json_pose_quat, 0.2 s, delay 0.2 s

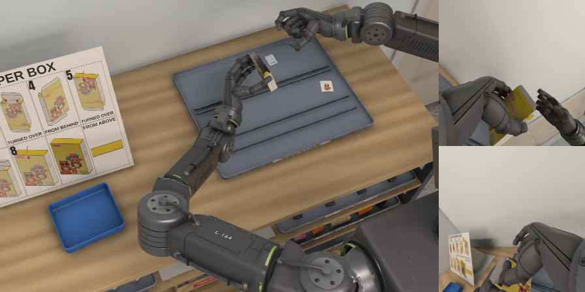R 606 12 262, -7 92 -38, 100 9 2, 22, tips 13 15 91, 14 62 92, 5 37 63, -9 34 55, -19 34 49. L 601 59 184, 5 -93 36, -100 -7 -4, 55, tips 13 -6 104, 17 -74 106, 3 -74 105, -11 -74 102, -23 -71 92. Base. Camera -112 508 1182, 47 -24 -85, -40 -92 3
{"right": {"position": [0.606, 0.012, 0.262], "rotation": [0.404, -0.558, -0.617, -0.380], "gripper": 0.022, "thumb": [0.013, 0.015, 0.091], "index": [0.014, 0.062, 0.092], "middle": [0.005, 0.037, 0.063], "ring": [-0.009, 0.034, 0.055], "little": [-0.019, 0.034, 0.049]}, "left": {"position": [0.601, 0.059, 0.184], "rotation": [0.553, 0.401, -0.397, 0.613], "gripper": 0.055, "thumb": [0.013, -0.006, 0.104], "index": [0.017, -0.074, 0.106], "middle": [0.003, -0.074, 0.105], "ring": [-0.011, -0.074, 0.102], "little": [-0.023, -0.071, 0.092]}, "base": [0.000, 0.000, 0.000]}

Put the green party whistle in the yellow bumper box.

{"right": {"position": [0.607, 0.010, 0.262], "rotation": [0.405, -0.558, -0.616, -0.381], "index": [0.014, 0.063, 0.092], "middle": [0.005, 0.037, 0.062], "little": [-0.018, 0.034, 0.048]}, "left": {"position": [0.601, 0.058, 0.184], "rotation": [0.552, 0.401, -0.398, 0.613], "gripper": 0.040, "thumb": [0.013, -0.028, 0.102], "index": [0.017, -0.063, 0.105], "middle": [0.003, -0.067, 0.104], "ring": [-0.010, -0.070, 0.102]}, "base": [0.000, 0.045, 0.001]}
